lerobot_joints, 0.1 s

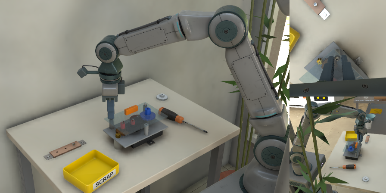R joints -28 23 9 91 -4 66 -17, 485 297 950, 0 0 -100, 82 -57 0, 15. Torso joints 398. Camera -422 875 1617, 68 -54 -49, -61 -79 2
{"j1.pos": -28.4, "j2.pos": 23.4, "j3.pos": 8.6, "j4.pos": 91.1, "j5.pos": -3.6, "j6.pos": 65.9, "j7.pos": -17.1, "grip.pos": 14, "t1.pos": 397.6}

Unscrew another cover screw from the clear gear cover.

{"j1.pos": -28.5, "j2.pos": 23.6, "j3.pos": 8.6, "j4.pos": 91.4, "j5.pos": -3.6, "j6.pos": 65.3, "j7.pos": -17.0, "grip.pos": 14, "t1.pos": 397.6}
